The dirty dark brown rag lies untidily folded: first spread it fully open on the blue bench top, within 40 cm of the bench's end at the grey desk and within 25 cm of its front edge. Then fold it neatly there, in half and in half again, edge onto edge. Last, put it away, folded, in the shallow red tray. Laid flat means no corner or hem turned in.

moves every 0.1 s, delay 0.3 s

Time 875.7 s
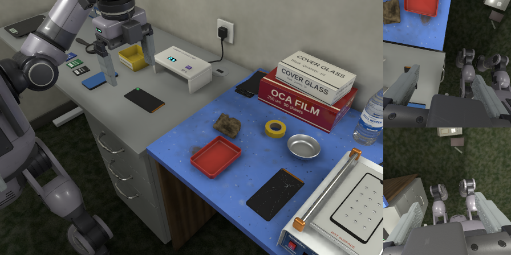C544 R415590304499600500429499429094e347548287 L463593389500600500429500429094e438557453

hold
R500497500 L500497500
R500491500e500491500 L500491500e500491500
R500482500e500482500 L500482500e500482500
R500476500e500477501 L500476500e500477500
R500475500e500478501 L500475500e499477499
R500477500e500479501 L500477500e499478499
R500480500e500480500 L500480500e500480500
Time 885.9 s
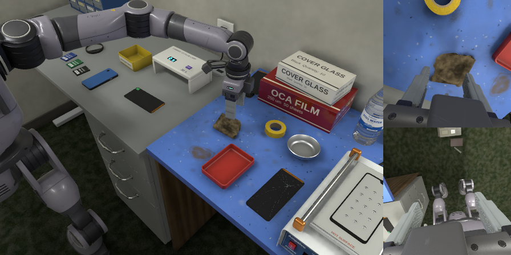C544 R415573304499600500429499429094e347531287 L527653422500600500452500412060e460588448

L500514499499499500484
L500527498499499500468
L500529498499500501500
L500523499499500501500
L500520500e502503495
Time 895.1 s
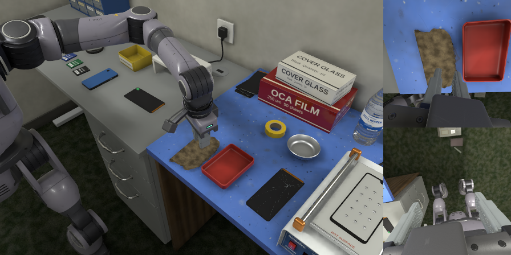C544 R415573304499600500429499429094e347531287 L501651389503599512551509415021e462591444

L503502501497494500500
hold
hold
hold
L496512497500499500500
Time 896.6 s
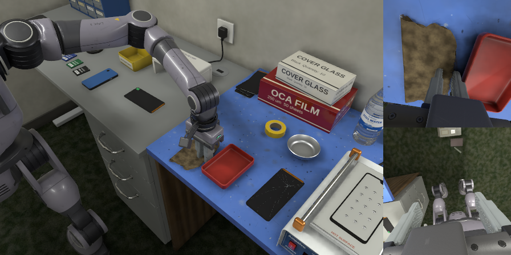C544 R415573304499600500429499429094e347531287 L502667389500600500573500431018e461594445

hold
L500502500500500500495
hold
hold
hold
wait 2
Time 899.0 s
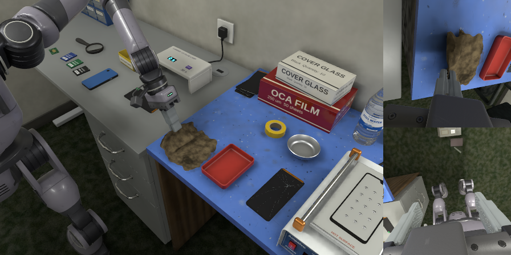C544 R415573304499600500429499429094e347531286 L482657408533590470565456439003e430568475

L495507504493501492500
L497504502
L499502501499500499500
hold
hold
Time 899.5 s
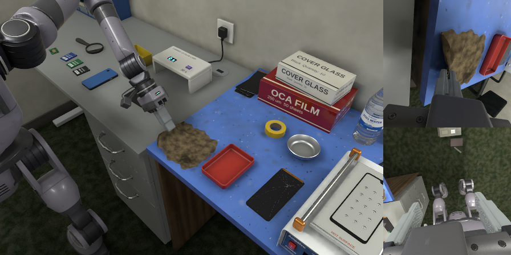C544 R415573304499600500429499429094e347531286 L477662413546577456556436447003e417573481

hold
hold
L500500500500500500529
hold
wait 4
L500498501
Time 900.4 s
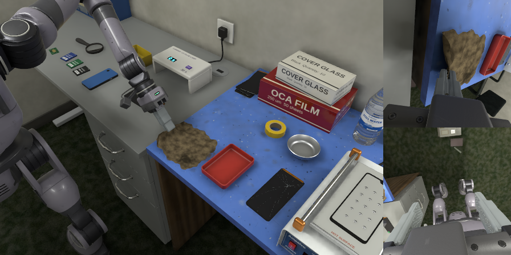C544 R415573304499600500429499429094e347531286 L476662413546577456556436447010e416574481

L497489503
L493480506500500500511
L495476505504500504500e502461490
L499476503509501509521e517452481
L502478500511501513500e523454476
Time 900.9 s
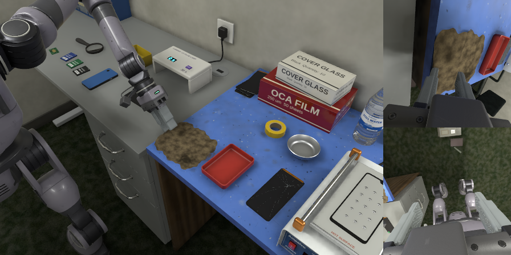C544 R415573304499600500429499429094e347531286 L476660414546577456556436447032e415572481

L505478498511501513500e520465478
L509479497511501513510e518481483
L513480496512501513500
L516482494512501514511
L519484494512501514500
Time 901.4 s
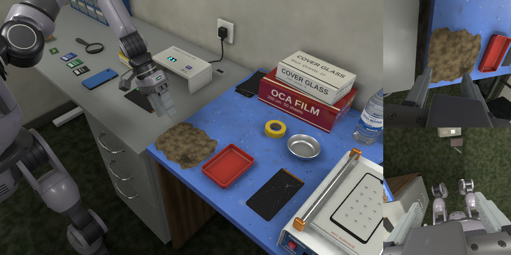C544 R415573304499600500429499429094e347531287 L476647415533589469564454438053e421550472

L522487494512501514510
L523490493512501513500
L517494495510500510500
L508497499
L502499501501500501500
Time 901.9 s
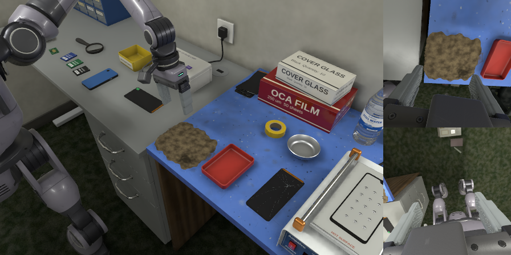C544 R415573304499600500429499429094e347531287 L484639413512599489569484430084e436554466

L500499500
hold
hold
L499520489
L497540479
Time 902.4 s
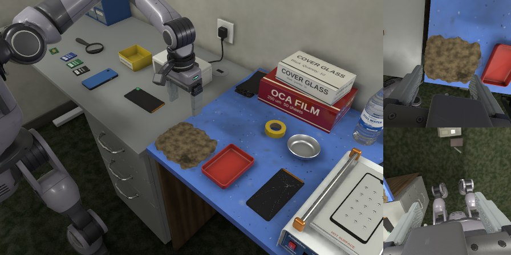C544 R415573304499600500429499429094e347531287 L490637411500600500570500429084e444562463

L497550480
L499547486
L499540492
L499533496
L500525499
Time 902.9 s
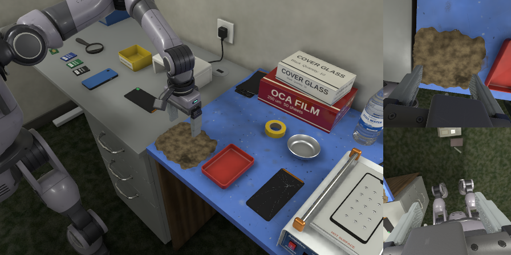C544 R415573304499600500429499429094e347531287 L488653404500600500570500429084e450573461

L501519500
L506511499
L511501497
L510484498
L505466501
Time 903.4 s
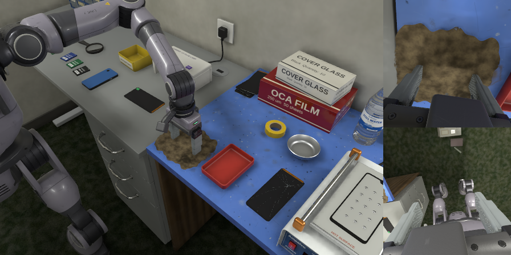C544 R415573304499600500429499429094e347531287 L488667402500600500570500429084e452585459

L501457509
L499463515
L500478511
hold
hold
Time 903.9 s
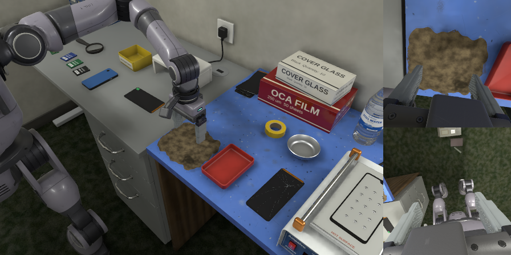C544 R415573304499600500429499429094e347531287 L492654404500600500570500429084e452581460

hold
L495516495
L491531491
L493534492
L497527496
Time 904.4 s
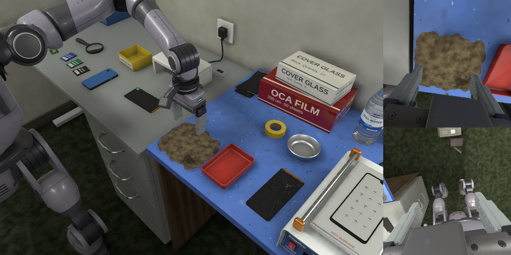C544 R415573304499600500429499429094e347531287 L492651406500600500570500429084e450574461

L499522499
L498518501
L492511508
L486502514
L488495511
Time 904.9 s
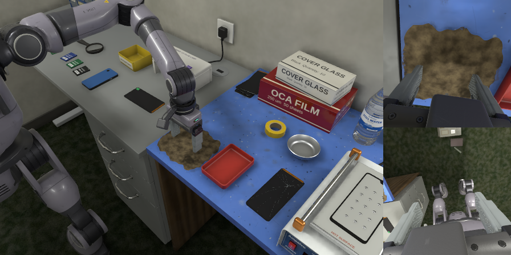C544 R415573304499600500429499429094e347531287 L489666403500600500570500428084e452583459

L494487505499500499493
L495483504495500494500
L491484508490500490484
L488487512488500488500
L488490513488500487493
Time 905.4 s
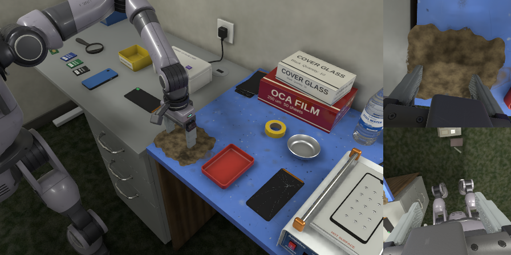C544 R415573304499600500429499429094e347531287 L484664408502600499570498429084e450574460

L487493513488500487500
L486495514488500487492
L486498513488500488500
L487501512489500489492
L488504512490500489500
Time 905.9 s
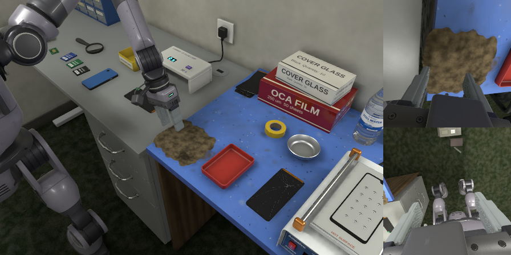C544 R415573304499600500429499429094e347531287 L478658415524594477566467432052e439551462

L489506512490500489500
L490507508491501491500
L494505504
hold
hold
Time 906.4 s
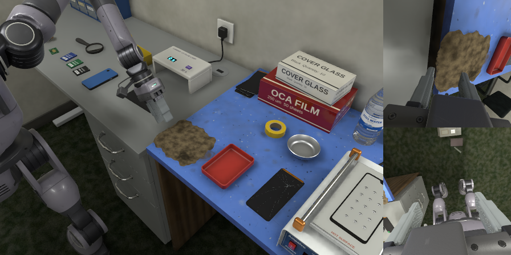C544 R415573304499600500429499429094e347531287 L472659421542581458557441443044e418559477

hold
L504508497500500500500
L508515494
L510517493500501500500
L509514494
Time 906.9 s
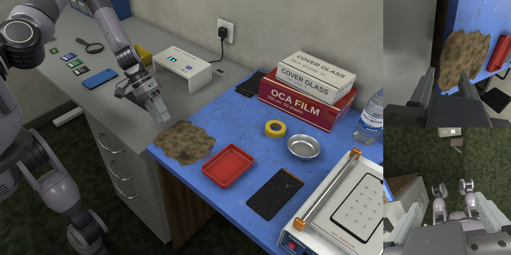C544 R415573304499600500429499429094e347531287 L471660422543579456555439443044e414563479

L505508497500501500500
hold
hold
L500499500500500500460
L500500500500500500460
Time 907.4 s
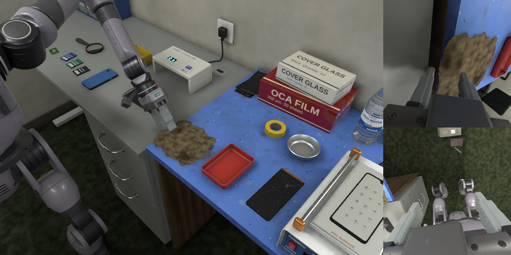C544 R415573304499600500429499429094e347531287 L475667419542579455554438443044e419571480

L500500500500500500460
hold
L500500500500500500478
hold
hold
hold
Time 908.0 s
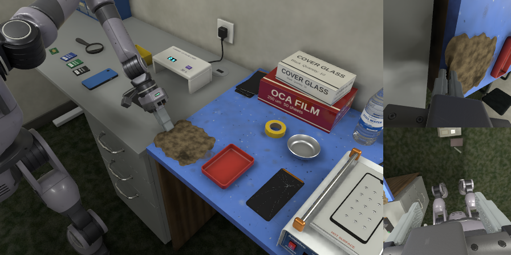C544 R415573304499600500429499429094e347531287 L474667419542579455554439443003e419571480

hold
hold
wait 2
L503493498504500504500
L505487496509499508500
L506486492511499511500e534464476
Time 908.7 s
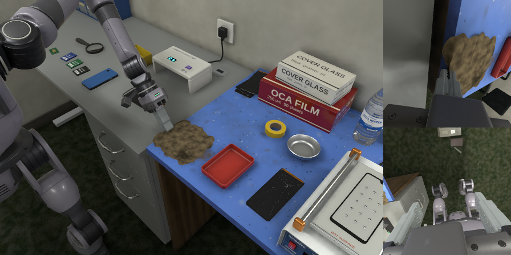C544 R415573304499600500429499429094e347531287 L474667419542579455554438443003e419571480

L509485490511499512500e529474477
L513485487512500512500e525487482
L516486484512500513500
L518489482512499514500
L520492480512499514500
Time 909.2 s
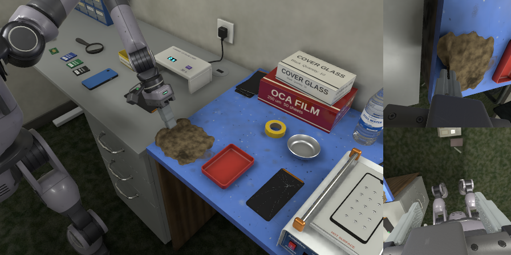C544 R415573304499600500429499429094e347531287 L478660416529591471563459434003e431558471

L521495479513499514500
L521499480513499514500
L520503483513499514500
L518506486514499513500
L514508487514500514500e526555457
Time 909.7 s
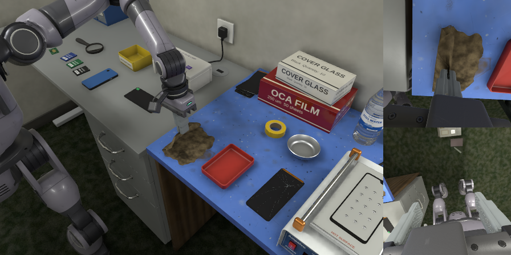C544 R415573304499600500429499429094e347531287 L488656405505600494570493429003e446571464

L511509489514500514500
L509510491514500514500
L506512494514500514500
L504511496512500512500e513509460
L502506498508500507500
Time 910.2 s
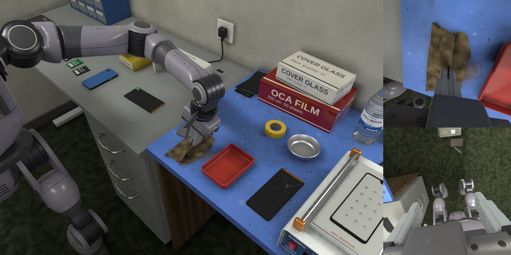C544 R415573304499600500429499429094e347531287 L496660397479596519568528432002e460601444

hold
hold
hold
hold
L500500500500500500524
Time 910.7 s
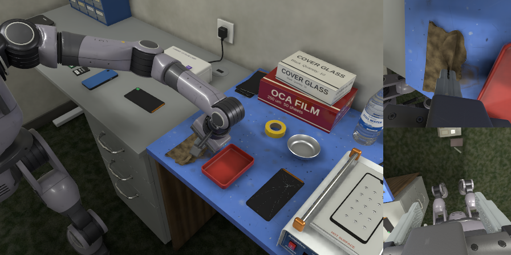C544 R415573304499600500429499429094e347531287 L497663395466588533563547438002e465607427

hold
hold
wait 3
L501498500
L504489497e503493497
L506481494499501500505e505488496
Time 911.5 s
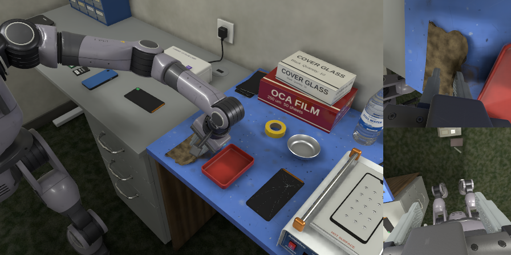C544 R415573304499600500429499429094e347531287 L497663395466588533563547438026e465607427

L505482496497507500500e504485501
L503488499495514500505e502488506
L502492501494517499500e500491510
L501493500494518499505e499493510
L501492500494518500500
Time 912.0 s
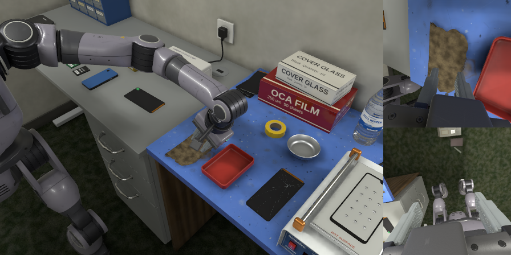C544 R415573304499600500429499429094e347531287 L499657394469589533558545432037e466603427

L501492500494517500504
L500492501494517500500
L500492501494517500505
L500492501494517500500
L500492501494517499505
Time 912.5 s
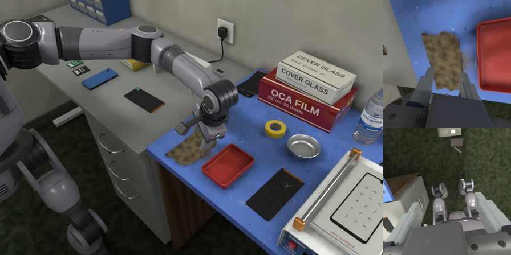C544 R415573304499600500429499429094e347531287 L500653394480593531532536412045e466599432

L499493501494517499500
L499493501494517500505
L498493502494517500500
L498493502494517500505
L497494503495517500500
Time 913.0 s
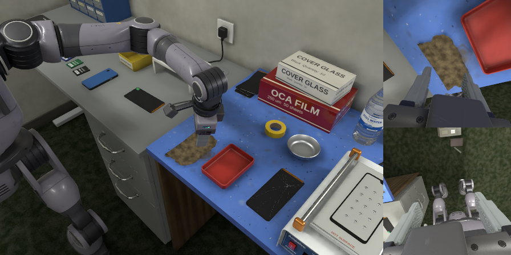C544 R415573304499600500429499429094e347531287 L500648394489596525502526403060e464596438

L496495503494517500505
L495496504494517500500
L495497504494517499505
L495499504494517499500
L495500504494517500504
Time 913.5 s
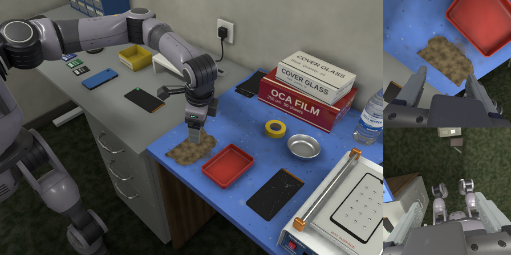C544 R415573304499600500429499429094e347531287 L498645396495598518474516405070e461592446

L494500504494517500500
L494501504494517500505
L494502505494517500500
L495502504495515500500
L497501502497509500500
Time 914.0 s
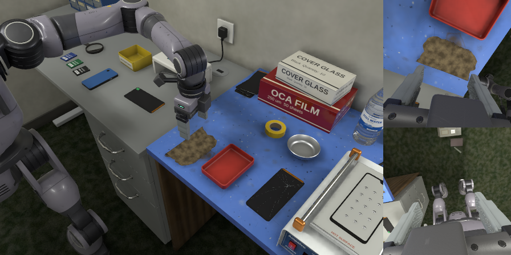C544 R415573304499600500429499429094e347531287 L496645398499600507445506417079e456587454

hold
hold
L500516497
L500530494
L499534494500499500500
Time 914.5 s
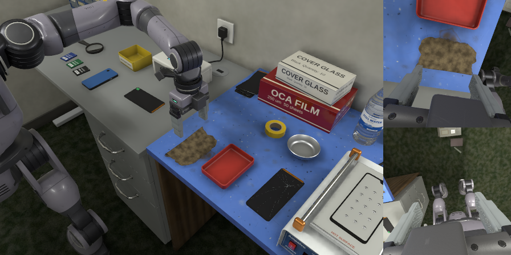C544 R415573304499600500429499429094e347531287 L494645399500600500428500430084e453584458

L499530496
L500525498500499500500
L500521499500499500500
L500519500
L500517500500499500500
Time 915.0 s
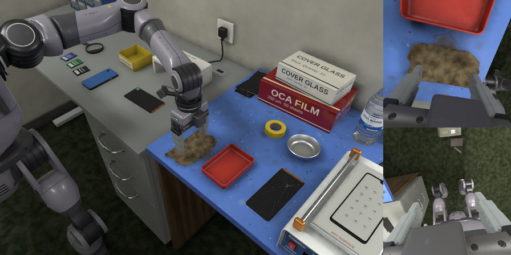C544 R415573304499600500429499429094e347531287 L493658397500600500429500429084e455587456

L498510501500492500500
L495503502500485500500
L493503503500482500500
L493502502500481500500
L493502502500480501500
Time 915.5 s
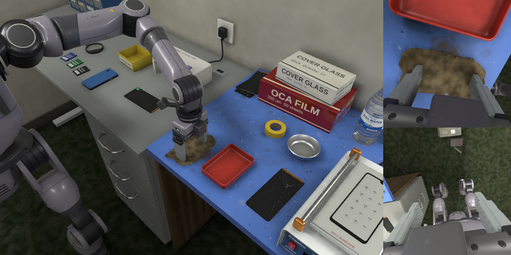C544 R415573304499600500429499429094e347531287 L493667397500600500435500424084e456590454

L494502503500480501500
L494502503500481500500
L493502502500481500500
L493502502500481501500
L494502502500480501500
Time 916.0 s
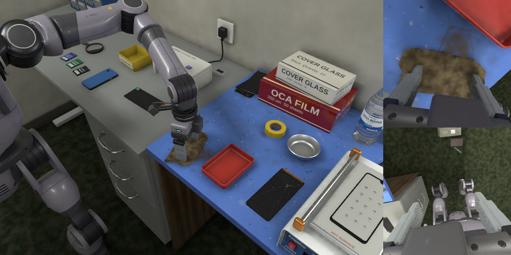C544 R415573304499600500429499429094e347531287 L490667398500600500462500407084e454588456

L494502503500480501500
L494502503500481500500
L493503503499481500500
L493502503499481501500
L493503503500480501500
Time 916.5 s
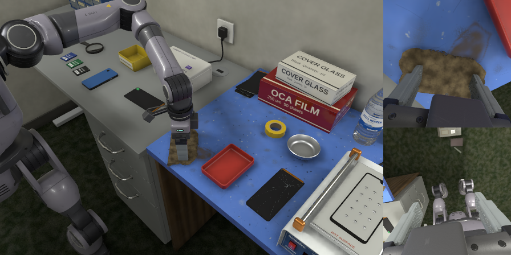C544 R415573304499600500429499429094e347531287 L487667400500600500500500400084e453587458

L493503502500480500500
L493502502500481500500
L493503502499481501500
L493503502499481501500
L493503503500481500500
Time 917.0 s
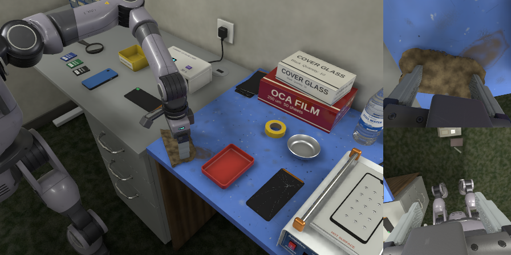C544 R415573304499600500429499429094e347531287 L484667401501600500532500405084e452585459

L493503503500480500500
L493501502499481501500
L496493501499488501500
L498484502499496499494
L495481505495499494500e484481513
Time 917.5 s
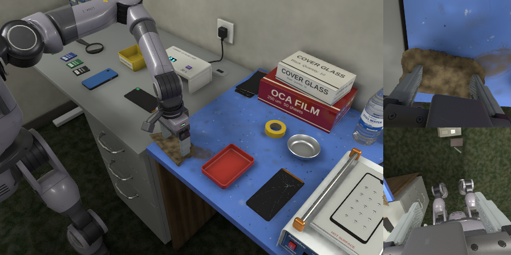C544 R415573304499600500429499429094e347531287 L480667402500600500565500424084e451583460

L490485509491500489487e472471521
L488489512488500487500
L487492513488500488494
L486494513488500488500
L486496514488500487494
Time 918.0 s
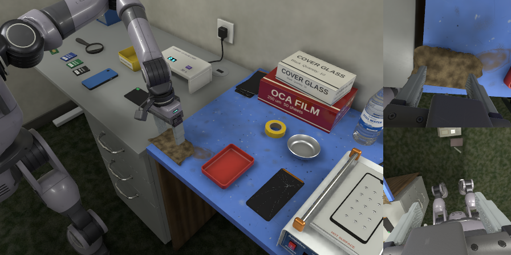C544 R415573304499600500429499429094e347531287 L477660405510599491569486429071e444575466

L486499514487500487500
L486501513487500487493
L487504513488501487500
L487506511489501488500
L491505507493500493500
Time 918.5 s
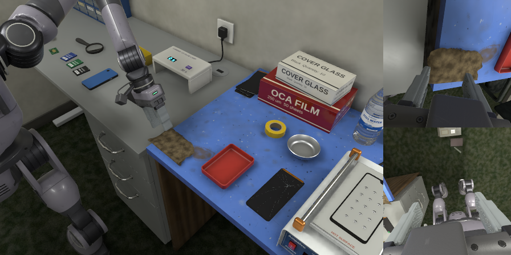C544 R415573304499600500429499429094e347531287 L470658413532589468563455437052e426560474

hold
hold
hold
L503508496500501500500
L507515491
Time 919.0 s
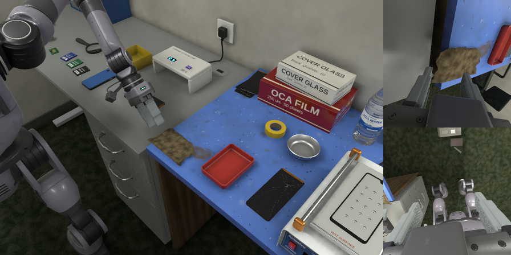C544 R415573304499600500429499429094e347531286 L466659417543579456555438444052e409567481

L508517490500501500500
L507514492
L504508495
hold
hold
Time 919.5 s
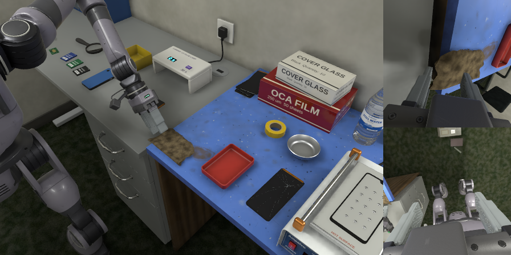C544 R415573304499600500429499429094e347531286 L468665414543579455555438443052e412574482

L499500500500500500460
L500500500500500500460
L500500500500500500460
L500500500500500500460
hold
hold
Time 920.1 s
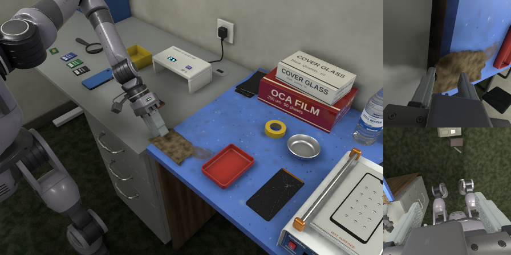C544 R415573304499600500429499429094e347531286 L469667412543579456554438443042e414577482

hold
hold
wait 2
L502494499506500506500
L503488498511500512500
L504486494514500514500
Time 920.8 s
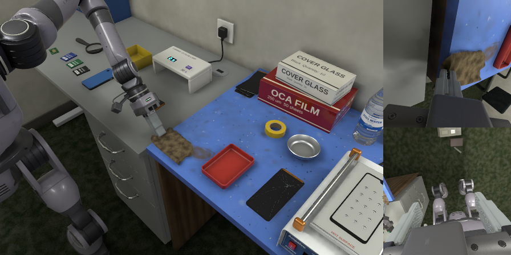C544 R415573304499600500429499429094e347531287 L469667412543579456554438443003e414577482

L506486493514500514500
L507485492513500514500
L508485491513500514500
L509486490513500514500
L509487490512499513500
